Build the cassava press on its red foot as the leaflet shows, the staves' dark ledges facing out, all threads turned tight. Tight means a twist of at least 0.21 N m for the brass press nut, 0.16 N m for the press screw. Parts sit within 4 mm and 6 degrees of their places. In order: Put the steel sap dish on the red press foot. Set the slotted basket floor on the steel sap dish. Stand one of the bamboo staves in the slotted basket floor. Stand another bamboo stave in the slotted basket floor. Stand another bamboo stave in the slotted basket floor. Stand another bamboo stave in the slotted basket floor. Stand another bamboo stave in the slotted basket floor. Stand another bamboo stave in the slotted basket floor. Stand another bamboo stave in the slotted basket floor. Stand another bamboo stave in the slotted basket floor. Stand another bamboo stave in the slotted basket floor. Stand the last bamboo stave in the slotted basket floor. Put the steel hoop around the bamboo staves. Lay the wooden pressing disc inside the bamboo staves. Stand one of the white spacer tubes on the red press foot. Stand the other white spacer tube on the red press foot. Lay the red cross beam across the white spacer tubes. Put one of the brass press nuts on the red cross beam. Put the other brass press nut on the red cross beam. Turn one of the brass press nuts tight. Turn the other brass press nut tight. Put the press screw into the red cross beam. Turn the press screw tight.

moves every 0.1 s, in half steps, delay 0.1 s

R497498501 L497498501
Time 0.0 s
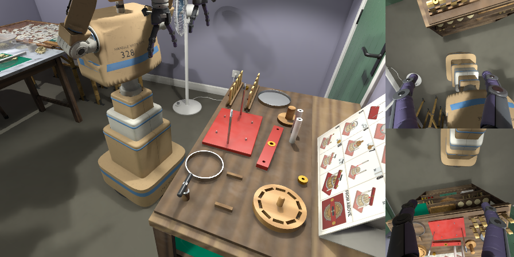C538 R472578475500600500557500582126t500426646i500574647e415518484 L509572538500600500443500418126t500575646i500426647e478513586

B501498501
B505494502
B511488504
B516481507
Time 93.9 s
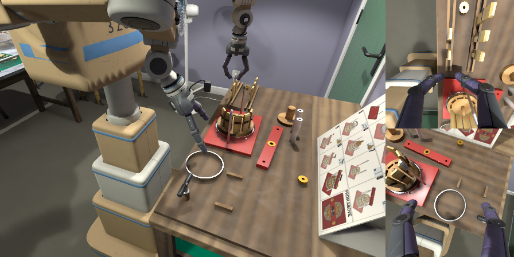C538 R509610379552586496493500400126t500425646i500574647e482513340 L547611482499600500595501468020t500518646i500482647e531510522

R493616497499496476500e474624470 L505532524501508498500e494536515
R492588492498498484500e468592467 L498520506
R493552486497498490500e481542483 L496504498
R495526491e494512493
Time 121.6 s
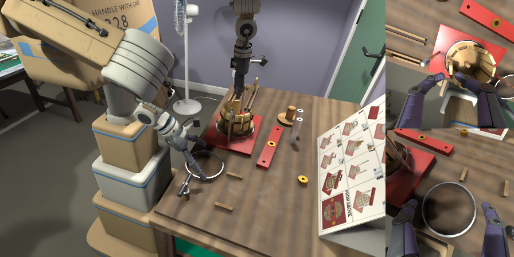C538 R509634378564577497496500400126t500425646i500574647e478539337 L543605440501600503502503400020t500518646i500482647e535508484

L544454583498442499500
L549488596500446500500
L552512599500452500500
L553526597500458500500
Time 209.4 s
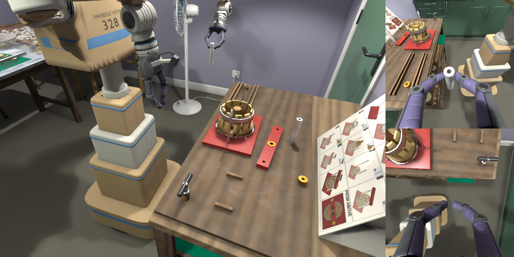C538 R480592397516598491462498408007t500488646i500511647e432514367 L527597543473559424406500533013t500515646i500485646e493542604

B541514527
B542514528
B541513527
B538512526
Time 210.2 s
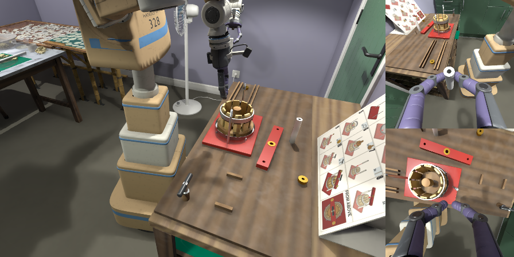C538 R528592411517598494476498403007t500488646i500511647e485514374 L553597563485559420402500518013t500515646i500485646e510542618

B513504508
B506502505
hold
hold
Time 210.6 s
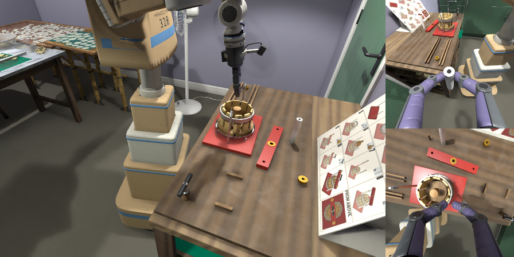C538 R537592414517598494479498402007t500488646i500511647e495514376 L558597567488559420401500515013t500515646i500485646e512542621

hold
hold
hold
R498498499
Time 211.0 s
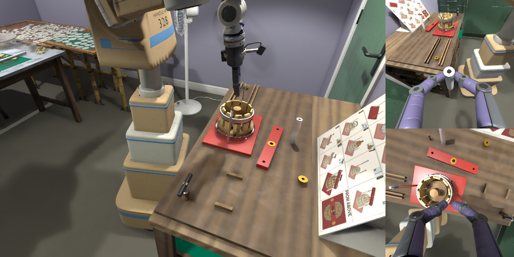C538 R537592414517598494479498402007t500488646i500511647e495514376 L557597567488559420401500515013t500515646i500485646e513542621

hold
hold
hold
R497498497500512500500t500498500i500502500e502490505
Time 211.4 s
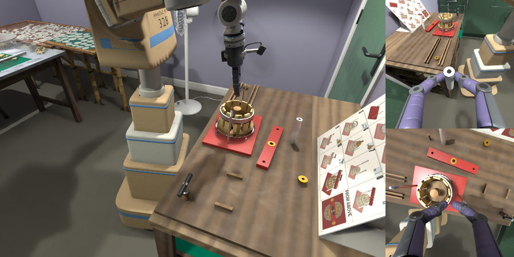C538 R537592414517598494479498402007t500488646i500511647e495514376 L557597567488559420401500515013t500515646i500485646e513542621

R495496496500526500500t500496500i500504500e504478512
R494496493501544503500e507470520
R492496492503560503500t500496500i500504500e505462524
R491494490504566502500t500498500e501458524
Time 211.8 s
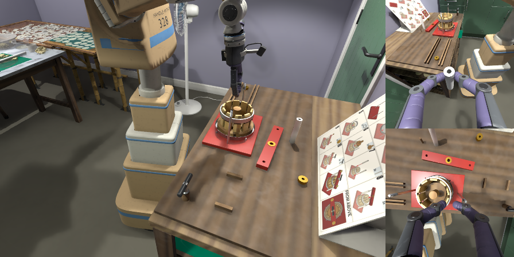C538 R537592413514599491461498408013t500485646i500514647e496509379 L557597567488559420401500515013t500515646i500485646e513542621

R492494488504566502500t500498500i500503500e501464524 L496496494
R492494488504568502500e503470523 L495492476
R492494488504568502500t500498500i500503500e504480517 L494488452e494500504
R492496488504568502500t500498500i500502500e505494509 L493482417e496502505
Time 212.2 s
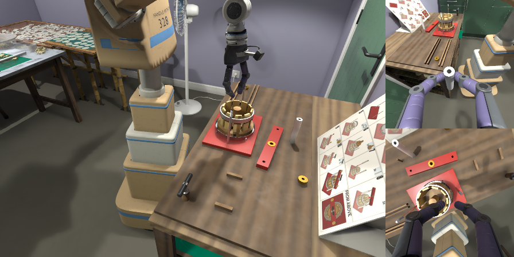C538 R535591411508599488421499439019t500482646i500517647e495501383 L557596565488559420401500515013t500515646i500485646e512542621

R490496487504566502500t500497500i500503500 L490474388501500498500t500487495i500517493e507512494
R492496488504568500500i500502500 L489470374t500485493i500520491e521518481
R492496488504568500500t500498500i500502500 L491470371500500500500t500483492i500523489e534516464
R492496488504568500500e498502495 L490472373500500500500t500482491i500526487
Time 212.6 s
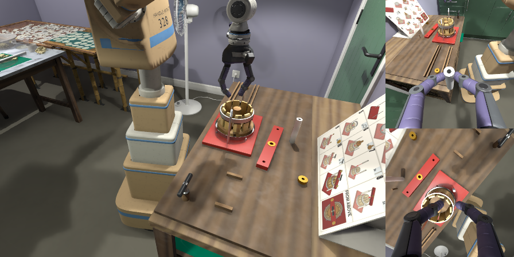C538 R534590409501599489401500487024t500479646i500520647e495501383 L556592543487560421401500516013t500514646i500485646e513544620

R492496488504566500500t500498500i500502500e494502493 L491472375t500480490i500529485
R489494489505568498500e491504490 L491472371501498498500t500479490i500531484
R489494489503568497500t500497500i500503500e490496492 L490472373
R491494490503566497500e490496492 L491470375501500498500
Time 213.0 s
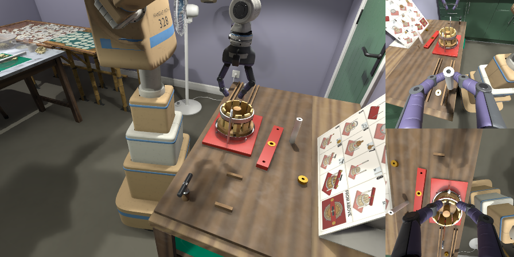C538 R532590406497600493407500538028t500478646i500522647e493501381 L555587516487560421401499516012t500513646i500485646e523547608

R491494490503568497500t500497500i500503500e488504487 L490472373
R491496490503568497500e489510485 L491474375
R491496490503568497500t500499500 L491474375
R491496490503566497500 L491474375503500499500
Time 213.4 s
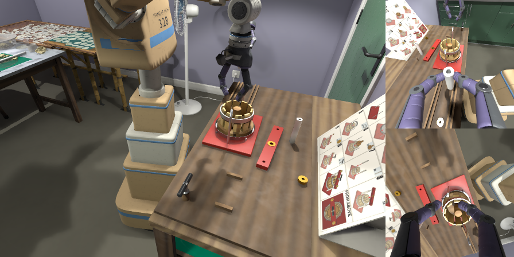C538 R531589404497600497438500579034t500474646i500525647e490502378 L553582488487561422401500516012t500513646i500485646e533546588

R490494492502564496500 L492476373
R492494494502552496500 L491482375
R493496497501534498500 L490492383
R496496500501516498500 L494512426
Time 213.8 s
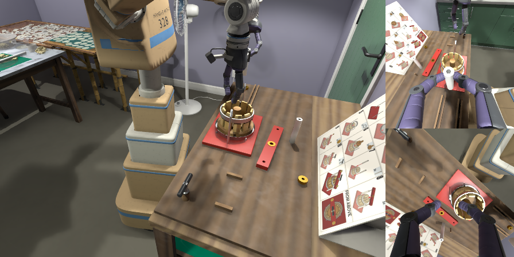C538 R530589402499600500480500598034t500474646i500525647e487504374 L552577460486562423402499517012t500513646i500485646e537542563

L497524471
L499518497
L498506504t500482491i500528486
L497500503501500498500t500488495i500519492
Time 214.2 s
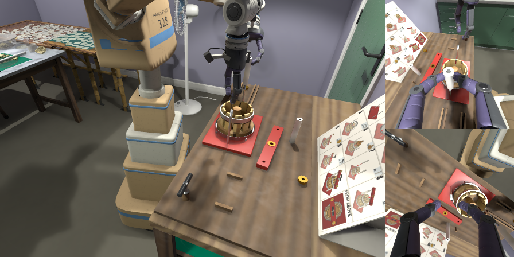C538 R530589402500600501487499599035t500474646i500525647e486504373 L551581450486562423401499517012t500513646i500485646e536542553

Lt500491496i500515494
L497496501
hold
L498496506
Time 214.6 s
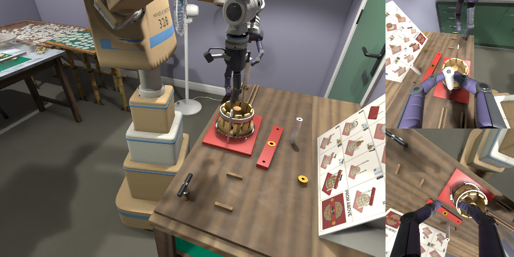C538 R529589401500600501487499599035t500474646i500525647e486504373 L551581450487562423401500517013t500514646i500485646e536542553

L499494508
L501496509
L500502506
L498508504
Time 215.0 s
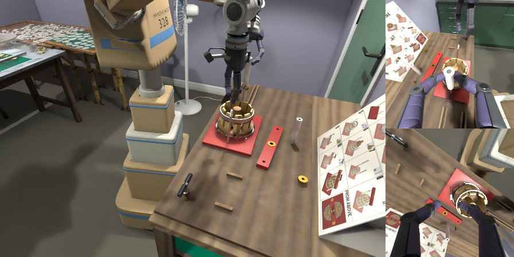C538 R530589402500600501487499599035t500474646i500525647e486504373 L551581450487562423401500517013t500514646i500485646e536542553

L497508503e501498498
L497506503
L497506503497500501500
L497508503
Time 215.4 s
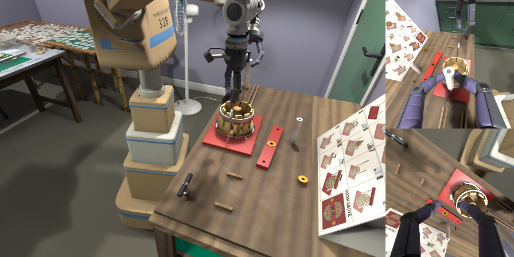C538 R530589402500600501487499599035t500474646i500525647e486504373 L552583450487562423401500517013t500514646i500485646e536543554

L497508503
L497504503
hold
hold
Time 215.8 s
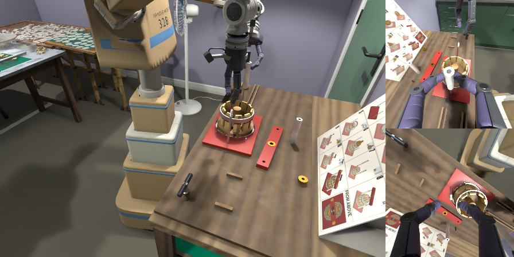C538 R530589402500600501487499599035t500474646i500525647e486504373 L551585450487562422401500517013t500514646i500485646e536544554

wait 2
L498498506
L497498507
hold
L497496503
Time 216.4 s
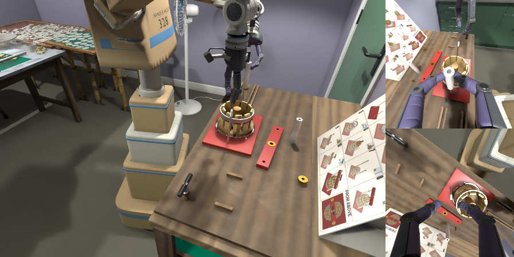C538 R530589402500600501487499599035t500474646i500525647e486504373 L551585451487562422401500517013t500514646i500485646e536545555

hold
hold
L497508503
L497526503
L497544503
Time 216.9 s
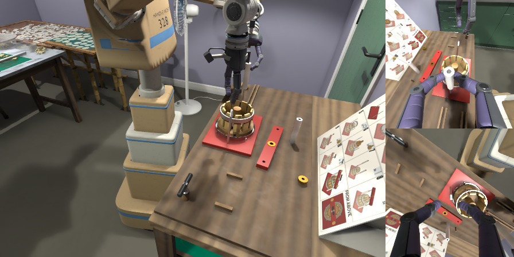C538 R530589402500600501487499599035t500474646i500525647e486504373 L551587451486562422401499517013t500514646i500485646e536545555

L496560505t500489496
L498570504t500487495i500518492
L498572504t500485493i500521490
L498572506t500482492i500524488
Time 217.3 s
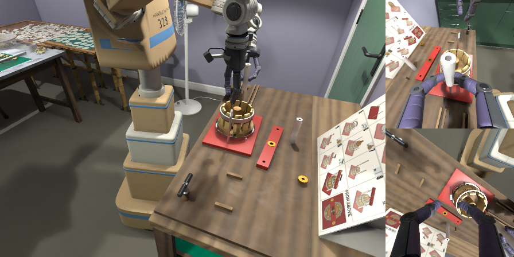C538 R529589402500600501487499599035t500474646i500525647e486504373 L551600451486561422401500517013t500515646i500485646e535552554

L497564503t500480491i500527486
L496556505t500479490i500530484
L496550505
L496534505t500479490
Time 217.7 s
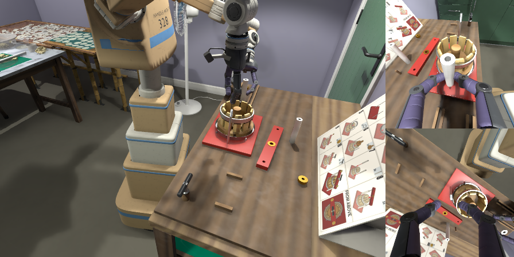C538 R530589402500600501487499599035t500474646i500525647e486504373 L551614451486561422401499517012t500514646i500485646e532559552

L498518504t500481491i500528486
L497508503t500491497i500513495
Lt500501500i500499500
Lt500503500i500498500
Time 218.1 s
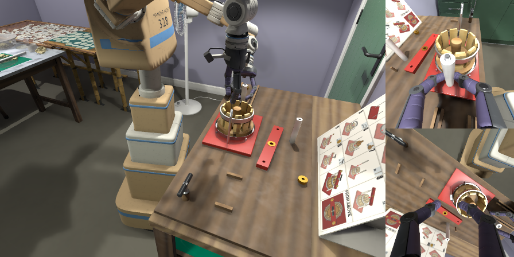C538 R530589402500600501487499599035t500474646i500525647e486504373 L551618451486562422401500517013t500514646i500485646e530561551

Lt500504500i500496500
L498496504t500508500i500493500
Lt500507500i500493500
Li500496500
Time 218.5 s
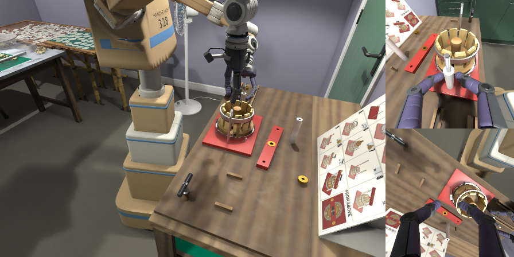C538 R530589402500600501487499599035t500474646i500525647e486504373 L551618451486562422401500517025t500520646i500479646e530561551

Lt500502500
L497482503t500501500
L496464505501500498500t500502500i500499500e510478506
L496452535507508488500e522462531
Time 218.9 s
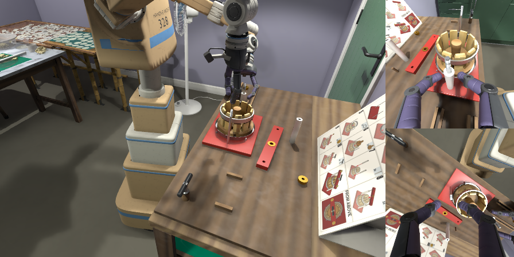C538 R530589402500600501487499599035t500474646i500525647e486504373 L551616451487562422401500517031t500524646i500476646e531561551

L498442577518522473500i500498500
R510500506 L498448610523530466500t500501500
R529506508500500496500 L498460625523532466500t500501500
R559514509500502489500 L498470631524534469500i500499500
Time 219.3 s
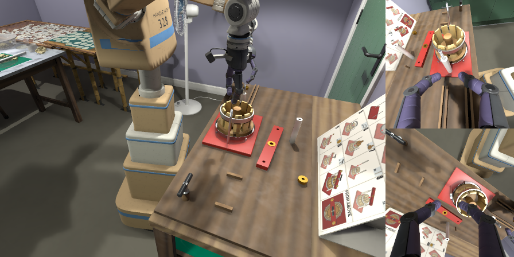C538 R532589402500600501487499599035t500474646i500525647e487504373 L551606469489573433407517533034t500526646i500475647e536551563

R585520513502502486500e546510534 L498472631525536471500t500501500i500499500e506434570
R600524515501500483500 L500474632526538474500t500501500
R604526515501500483500 L499474634526538474500t500501500i500499500
R604526515501500483500 L496476630525538476500t500501500i500499500
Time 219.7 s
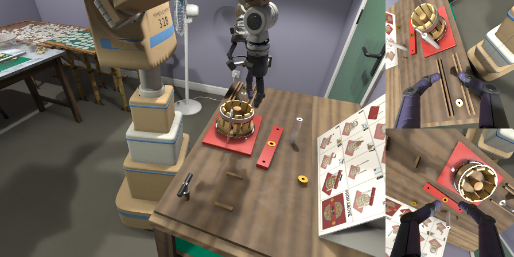C538 R551595405510600502487500599035t500474646i500525647e496507380 L552601497492586449424528559037t500527646i500474647e536538581

R604526515501500481500 L497474633526540478500t500502500i500498500e482436555
R602526514502500479500 L498474631527540481500t500501500e477422547
R604528515500500478500 L498474631528542484500t500501500e472420542
R598536514499500480500 L497476628528542485500e466422536
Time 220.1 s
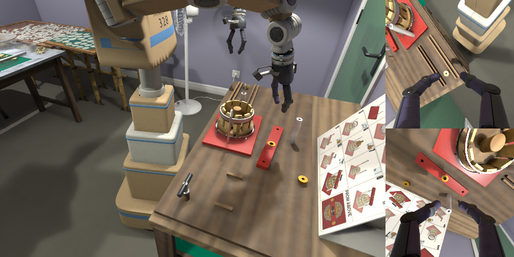C538 R575601408522598503487500599035t500474646i500525647e507514391 L552596526496595469450525583040t500528646i500472647e532524595

R594542513502500479500 L497474628527542487500e462422530
R568542508501500483500 L498474631528542490500e461432525
R527536502500502489500 L498474627529542492500e466446520
R504522500 L496478604525534493500e474468515
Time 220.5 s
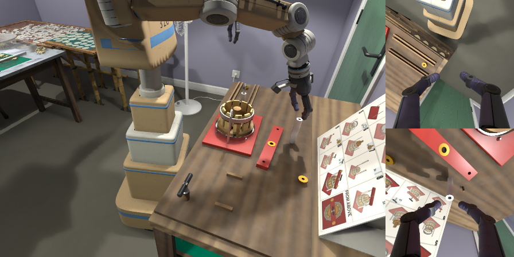C538 R592610410532595504487500599035t500474646i500525647e515526404 L552591555498599488480511597040t500529646i500472647e522509604

R496508498 L496484574519524497500e484482508
L498490542512514498500
hold
hold
